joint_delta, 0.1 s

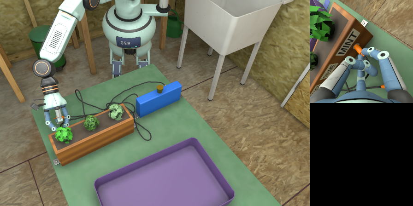R joints 27 59 59 69 38 68, 727 -243 856, 69 25 -68, -53 -47 -70, 17, tips 0 28 101, 9 4 145, -10 5 145. Torso joints 247. Base. Camera 1308 82 1723, -64 5 -77, 3 100 4

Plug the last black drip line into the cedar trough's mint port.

R490508478487498523487t500500501i484493491m517493491 B500500500
